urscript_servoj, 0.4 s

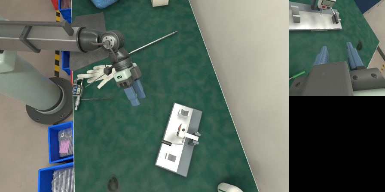R joints -71 96 150 169 -44 -66 11, 473 826 204, 75 24 -61, 65 -47 60, 46. Camera 685 824 781, -35 4 -93, 17 99 -2
servoj([-1.2467, 1.6789, 0.150, 0.169, -0.7633, -1.1584, 0.1882])
rq_move(130)

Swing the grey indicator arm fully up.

servoj([-1.1922, 1.6144, 0.158, 0.176, -0.8330, -0.9333, 0.0660])
